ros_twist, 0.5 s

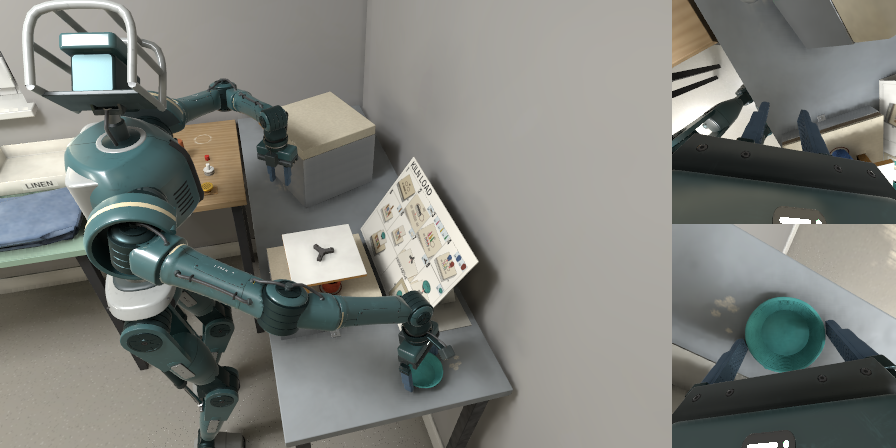R 618 -408 26, 15 -15 -98, -76 -65 -1, 110. L 371 201 181, 1 1 -100, 81 -58 0, 41. Base. Camera 289 -915 1038, 16 71 -69, 97 -22 0

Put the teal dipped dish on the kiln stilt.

right_twist: {linear: {x: 0.000, y: -0.001, z: -0.001}, angular: {x: 0.00, y: 0.00, z: 0.00}}
right_gripper: {position: 0.095}
left_twist: {linear: {x: 0.000, y: 0.000, z: 0.000}, angular: {x: 0.00, y: 0.00, z: 0.00}}
left_gripper: {position: 0.041}
cmd_vel: {linear: {x: 0.000, y: 0.000}, angular: {z: 0.000}}
